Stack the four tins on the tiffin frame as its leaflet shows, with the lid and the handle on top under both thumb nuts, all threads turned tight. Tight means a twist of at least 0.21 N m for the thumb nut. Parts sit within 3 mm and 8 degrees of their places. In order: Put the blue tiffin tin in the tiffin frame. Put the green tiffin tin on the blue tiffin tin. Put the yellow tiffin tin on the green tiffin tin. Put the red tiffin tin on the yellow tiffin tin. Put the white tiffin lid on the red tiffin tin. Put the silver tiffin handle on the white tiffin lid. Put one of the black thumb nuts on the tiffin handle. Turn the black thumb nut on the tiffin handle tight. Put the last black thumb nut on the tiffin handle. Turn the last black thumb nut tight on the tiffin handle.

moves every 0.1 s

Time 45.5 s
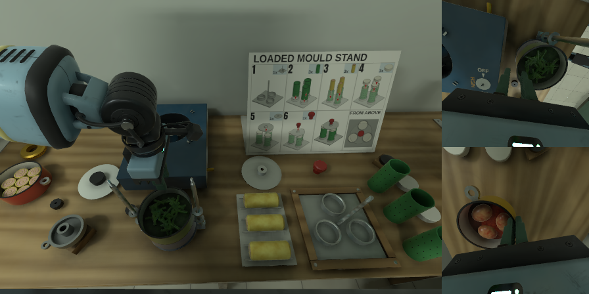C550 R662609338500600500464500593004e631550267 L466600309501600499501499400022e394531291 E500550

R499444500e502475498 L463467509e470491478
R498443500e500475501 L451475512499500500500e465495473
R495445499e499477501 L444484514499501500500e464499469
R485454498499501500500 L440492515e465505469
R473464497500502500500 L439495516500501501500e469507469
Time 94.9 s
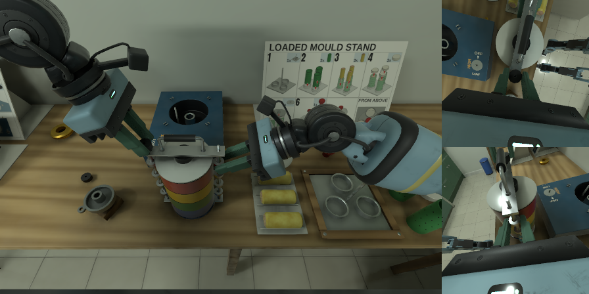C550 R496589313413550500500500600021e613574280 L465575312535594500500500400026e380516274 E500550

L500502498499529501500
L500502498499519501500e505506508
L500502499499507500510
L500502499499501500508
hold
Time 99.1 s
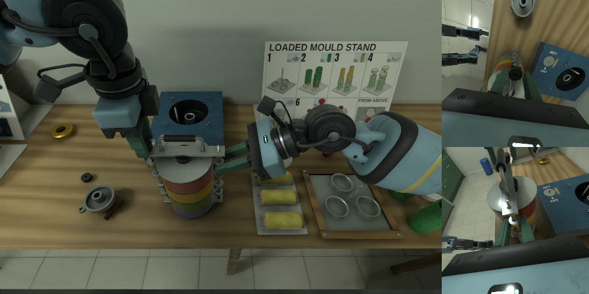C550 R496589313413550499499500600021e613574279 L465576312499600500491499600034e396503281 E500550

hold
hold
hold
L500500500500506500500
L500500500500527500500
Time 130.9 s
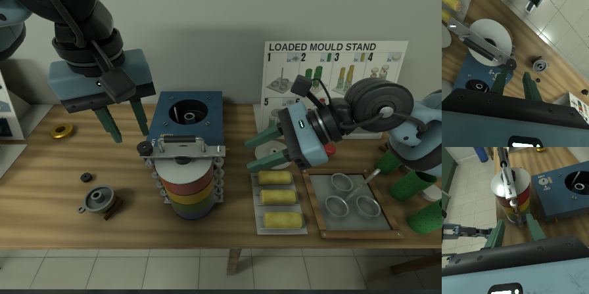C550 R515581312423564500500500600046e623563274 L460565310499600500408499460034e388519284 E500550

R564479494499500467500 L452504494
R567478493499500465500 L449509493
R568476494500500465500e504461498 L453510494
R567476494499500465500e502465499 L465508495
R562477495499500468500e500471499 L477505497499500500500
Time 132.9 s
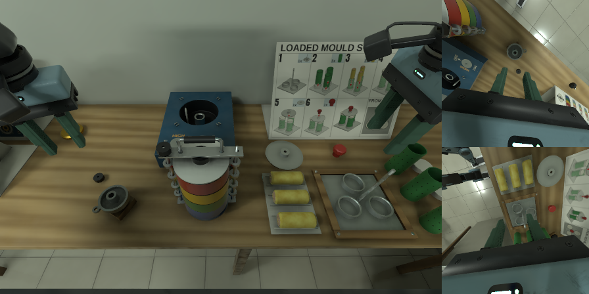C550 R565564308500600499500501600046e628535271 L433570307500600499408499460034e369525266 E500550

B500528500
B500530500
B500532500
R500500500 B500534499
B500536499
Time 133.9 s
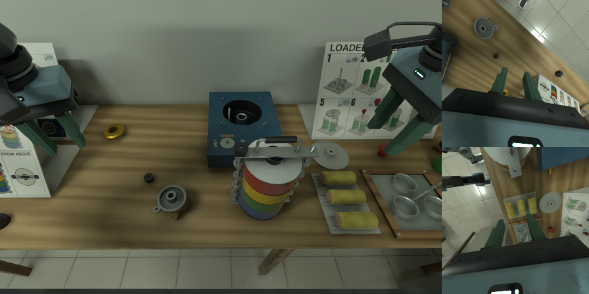C550 R565564308500600499500501600046e626535271 L433570307500600499408499460034e367525266 E500550

B500538500
B500537500
B500536500
B500535499
B500533499
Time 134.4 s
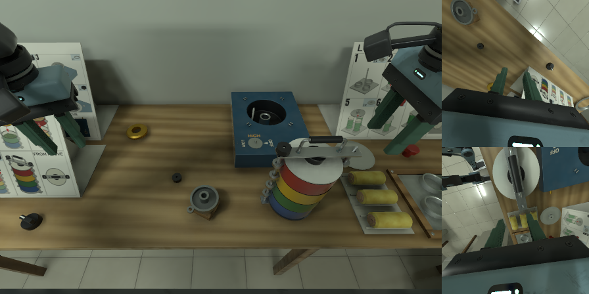C550 R565564308500600499500501600046e628535271 L433570307500600499408500460034e369525266 E500550

B500531500
B499529500
B499526500
B500523500
B500520500
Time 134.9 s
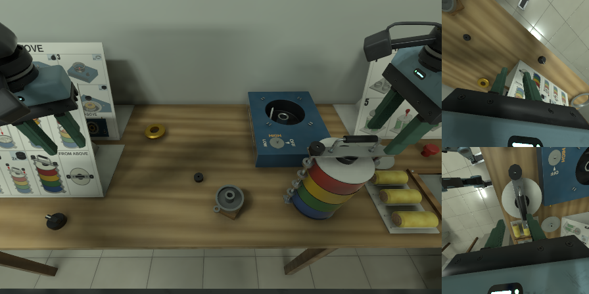C550 R565564308500600499500501600046e628535271 L433570307500600500408500460034e369525266 E500550

B500517500
B500514500
B500510500
B500506500
B500503500
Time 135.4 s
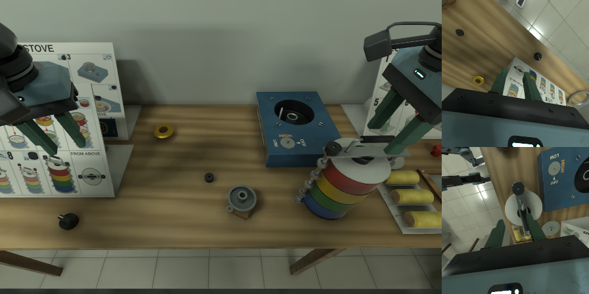C550 R565564308500600499500501600046e628535271 L433570307500600499408500460034e369525266 E500550

hold
hold
hold
R494499502500506500500e497494503
R486498504500513500500e493488507
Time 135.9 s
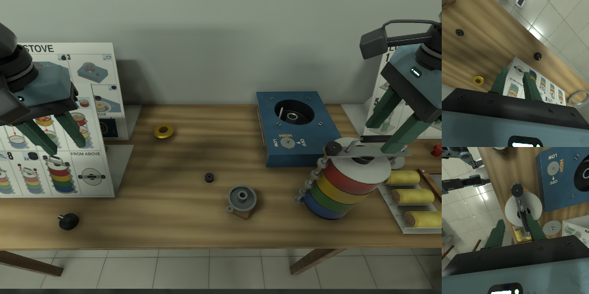C550 R563563308500600499507501600046e627534271 L433570307500600499408499460034e369525266 E500550

R473502508500525500500e485488516
R462508511500537500500e477488524
R454517514500545500500e471480525 Le500501500
R451525515501548500500e466479525
R451531515501549500500e465490526
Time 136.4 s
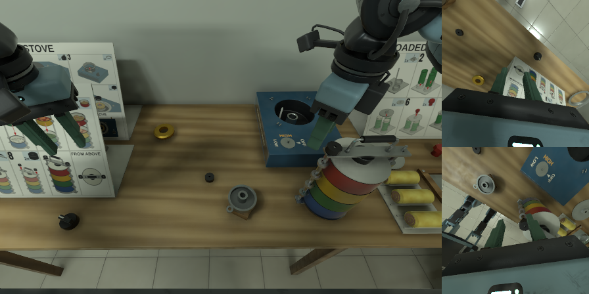C550 R541572315500600499573500568046e614525283 L433570307500600500408499460034e369525266 E500550

R451535515501549501500
R451538515501549501500
R451539514501548500500
R451540514500548500500
R451540514501548501500
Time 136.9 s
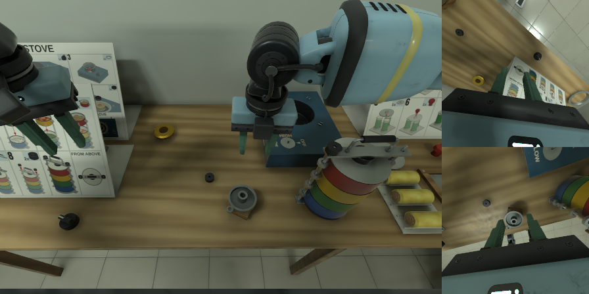C550 R515592323500600499599500484046e591529297 L433570307500600499408499460034e369525266 E500550

R452540514501547501500
R454539514501546501500
R460538512501540501500
R468536509501531500500
R480528506500519500500
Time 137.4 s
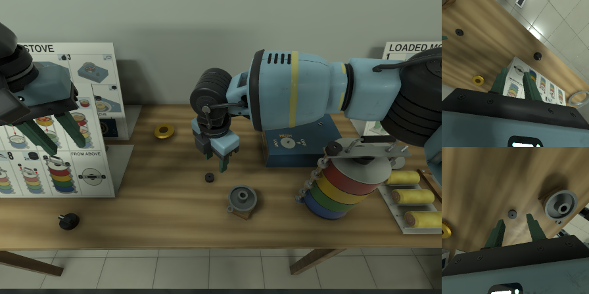C550 R493612328500600500564500423046e567540303 L433570307500600499408499460034e369525266 E500550

R491519503501509501500
R498510501501504501500
hold
hold
hold
R498504500
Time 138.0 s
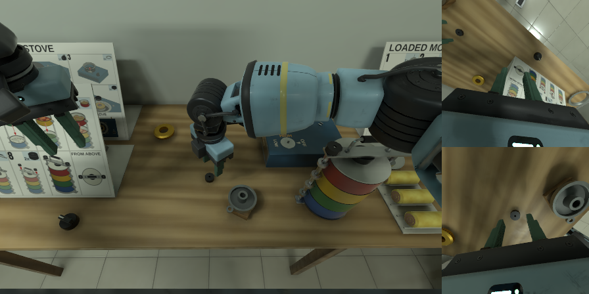C550 R492616329499600501559501420046e564544304 L433570307500600499408500460034e369525266 E500550

R496508499
R494514498499500499500
R494519498
R495523498
R498523499
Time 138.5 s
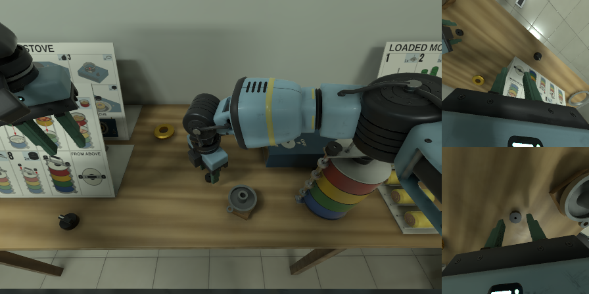C550 R489626328500600500559500419046e560549304 L433570307500600499408499460034e369525266 E500550

R499518500
R500511500
R500505500
hold
hold
hold
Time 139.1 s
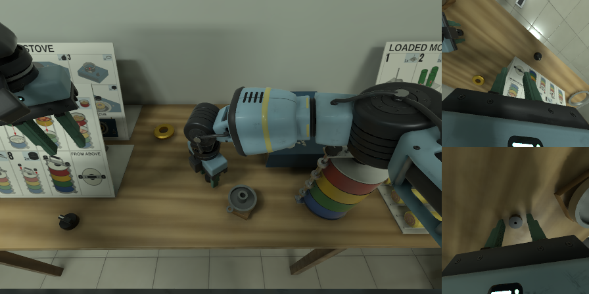C550 R489630328500600500559500420046e559552303 L433570307500600499408499460034e369525266 E500550

R500500500500500500460
R500500500500500500460
R500500500500500500461
hold
hold
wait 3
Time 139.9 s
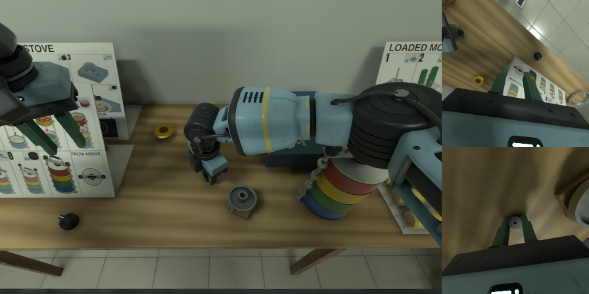C550 R489630328500600500559500420026e559552303 L433570307500600499408499460034e369525266 E500550

R500494500
R500487500
R500476500
R500468500500498500500
R501464500500492500500
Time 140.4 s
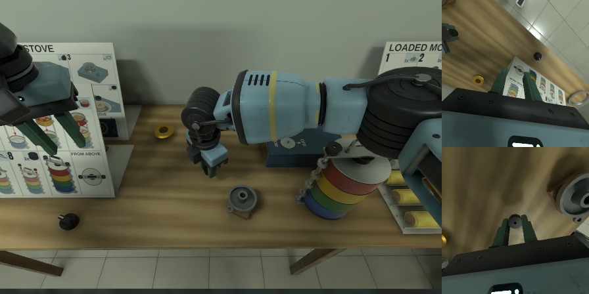C550 R489619328500600500562500421026e561547304 L433570307500600499408500460034e369525266 E500550

R504465498499483499500
R506470497499470500500
R509476496500458500500
R510480495500451500500e512487499
R511482495500448499500
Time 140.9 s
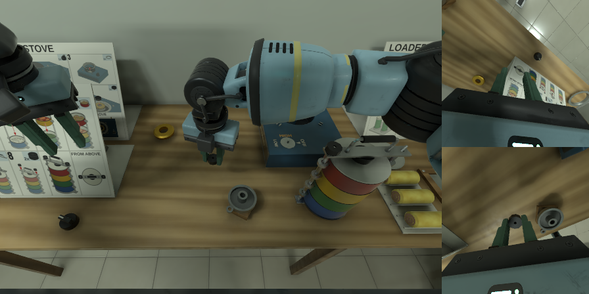C550 R494604326500600500598500480026e566538303 L433570307500600499408499460034e369525266 E500550

R511482495500446499500
R511482494499446500500
R511482495499446500500
R511482495500445500500
R511482495500445499500
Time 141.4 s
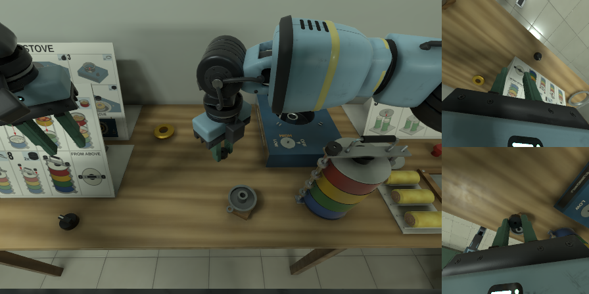C550 R500594323500600501568500573026e574535302 L433570307500600499408500460034e369525266 E500550

R511482495500446499500
R512482495499446499500
R511481494499446500500e513491496
R511482494500446500500
R511482495500446499500
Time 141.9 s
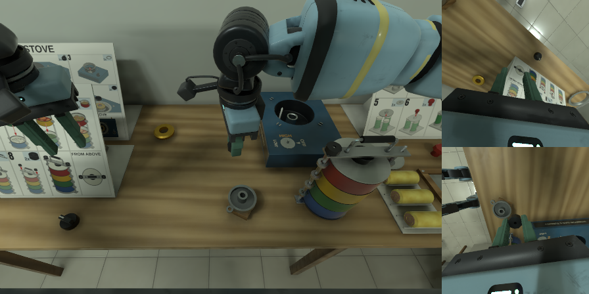C550 R506585320500600501473499596026e581531301 L433570308500600499408500460034e369525266 E500550

R511482495500446499500
R511481495499445499500
R512482495499445499500
R511482494500446499500
R511482494500446499500
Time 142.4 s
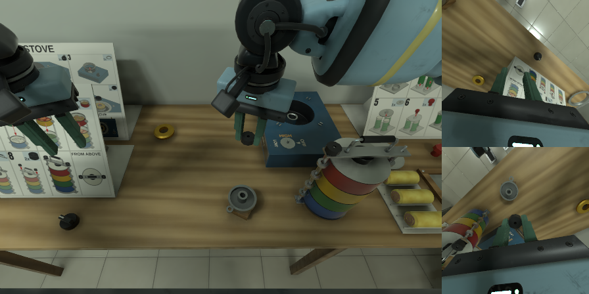C550 R512574317500600501404500527026e587530299 L433570307500600499408500460034e369525266 E500550

R511482495499446499500e509494496
R511482495499446499500
R511482495500446499500
R511483495500448499500e509492495
R510485495499453499500e508486494
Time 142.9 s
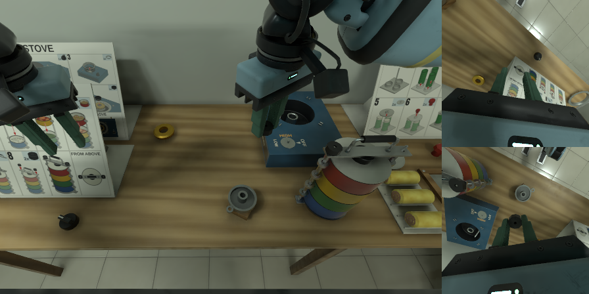C550 R518565314500600501425501434026e591527296 L433570307500600499408500460034e369525266 E500550

R507488496500464499500e506491496
R505492498500477500500e503498498
R502496500500489500500e501500499
R500499500
R499501500500499500500
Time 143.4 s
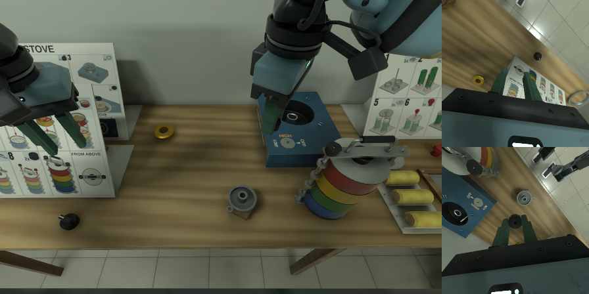C550 R520562314500600501447501415026e593525295 L433570308500600499408499460034e369525266 E500550

R500500500
hold
R500500500
hold
B500499500
B500496500
B500492500
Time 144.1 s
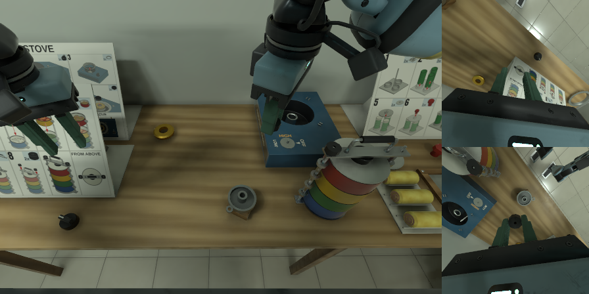C550 R520562314500600501448501415026e594525295 L433570308500600499408500460034e370525266 E500550

B500487500
B500482500
B500478500
B500475501
B500472501
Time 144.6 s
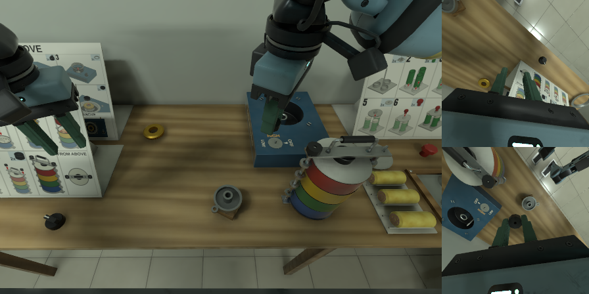C550 R520562314500600501448501415026e595525295 L433570308500600499408500460034e371525266 E500550

B500469500
B500467500
B500465501
B500464501
B500463500
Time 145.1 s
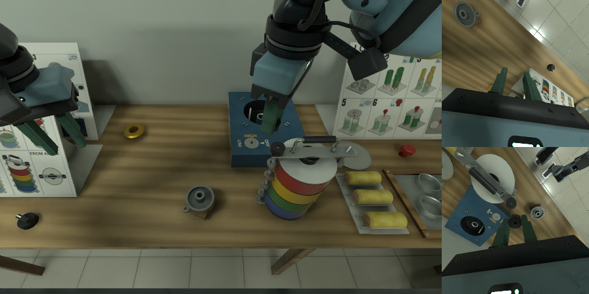C550 R520562314500600501448501415026e593525295 L433570308500600499408500460034e369525266 E500550

B500462500
B500462500
B500464501
B500465501
B500467501
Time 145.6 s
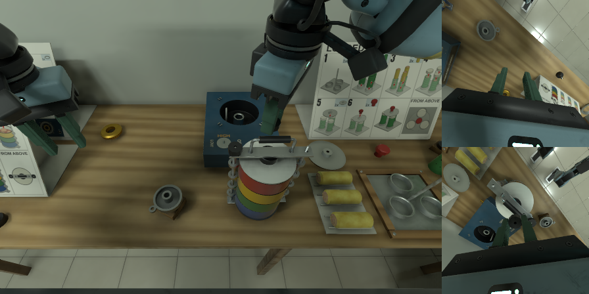C550 R520562314500600501448501415026e595525295 L433570307500600499408499460034e371525266 E500550

B500469500
B500472500
B500476500
B500479500
B500483500
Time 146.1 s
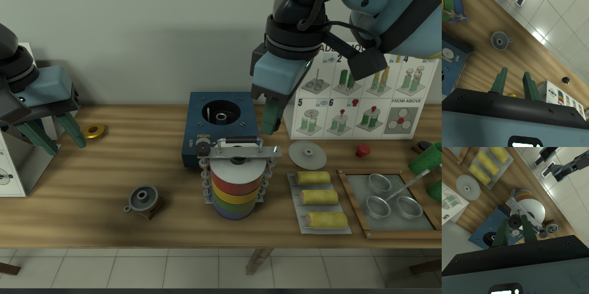C550 R520562314500600501448501415026e593525295 L433570307500600499408499460034e369525266 E500550

B500487500
B500491500
hold
hold
hold
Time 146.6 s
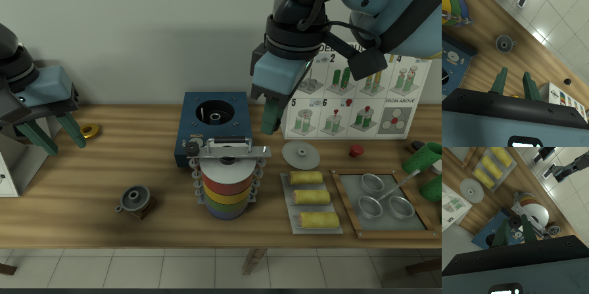C550 R520562314500600501448501415026e593525295 L433570307500600499408499460034e369525266 E500550

hold
hold
R500502500500499500500 L507502501500495496500
R498505500500497500500 L514506501499489490512
R497507500500497500500 L524511502497482483500
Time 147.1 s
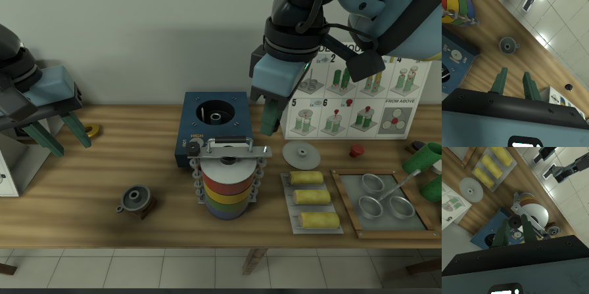C550 R520563314500600501449501414026e593526296 L435571308504600499411503455034e369526266 E500550

R498507500500497500500 L533514504495475477500
L541515505491470472500
L545516505488468469500e493515495
L545516504483468468500e494510496
L544514504480470468500e497508498
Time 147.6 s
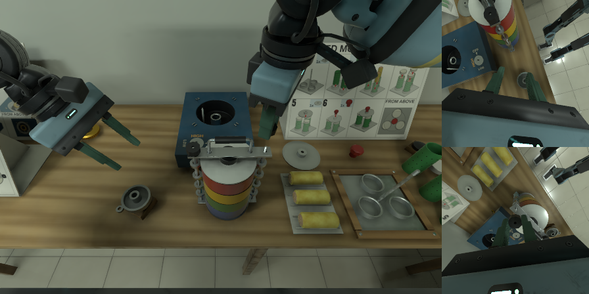C550 R519565314500600501452501412026e593527296 L458579310556583497458524412046e366533264 E500550

L541512505479474470500e499508502
L537510504480479473500e504507507
L527508504484485479500e505506508
L517505503489490486500e504505506
L508504501494495493500
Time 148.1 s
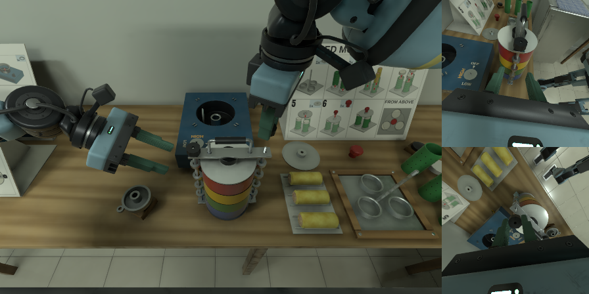C550 R519566314500600501452501413026e593527296 L474585313586551499498501400046e368537268 E500550

hold
hold
hold
L505502500
L511505499
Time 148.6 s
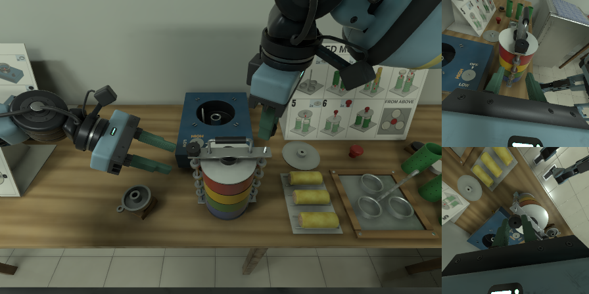C550 R519566314500600501452501413026e593527296 L476585313587550500499500400046e368537268 E500550

L517508499500499500500
L521509499501498500500
L520510500
L517509500
L512507500
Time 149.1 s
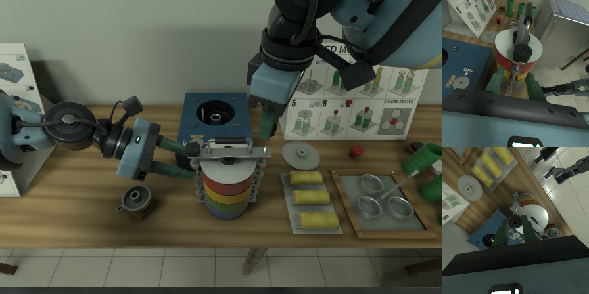C550 R519566314500600501452501413026e593527296 L485590313587549501501501400046e374537276 E500550

L507504500500500501500
hold
L501500500
hold
hold
L500500500500500500460
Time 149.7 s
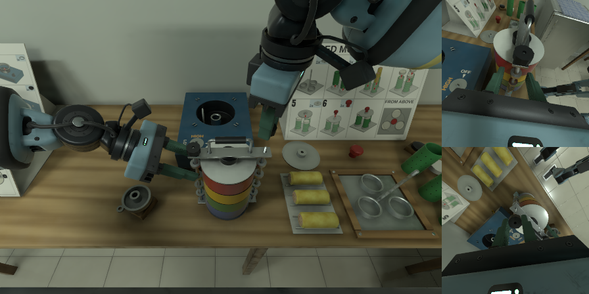C550 R519566314500600501452501413026e593527296 L487591313586550501501500400046e376537278 E500550

L500500500500500500460
L500500500500500500463
hold
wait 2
R500501499
R501503498499499500500
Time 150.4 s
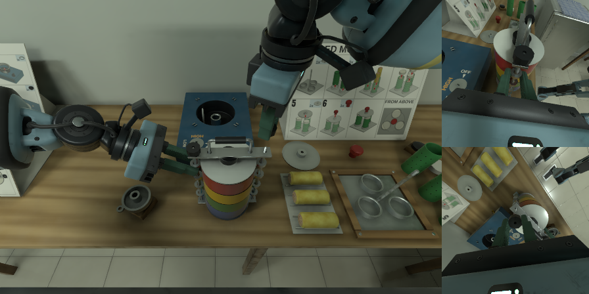C550 R519566314500600501452501412026e593527296 L487591313586550501501500400021e376537278 E500550

R502508498499498500500
R502512498499498500500
R501514499
R500514500500499500500
R500511500
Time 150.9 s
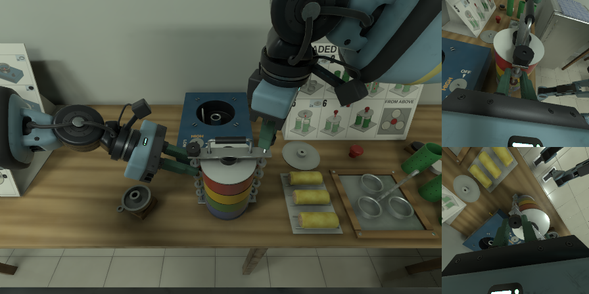C550 R520572313500600500454500411026e594531296 L487591313586550501501500400021e376537277 E500550

R500508500
R500506500
R500506500
R500507500
R500508500
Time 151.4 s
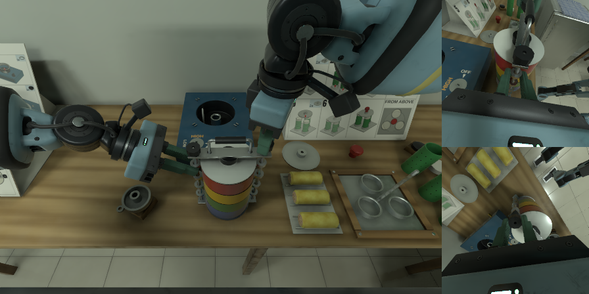C550 R520576313500600500454500411026e595533297 L487591313586550501501500400021e376537278 E500550

R500507500
R500505500
hold
hold
R500504500500525500500
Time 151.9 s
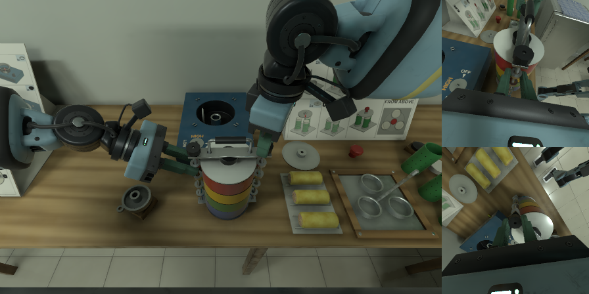C550 R520577314500600500450500413026e595534297 L487591313586550501501500400021e376537278 E500550

R500504500500549500500
R499504500501558500500e501493499
R499504500501560500500e500492499
R499504500501560500500e501495499
R499504500500560500500e500494499
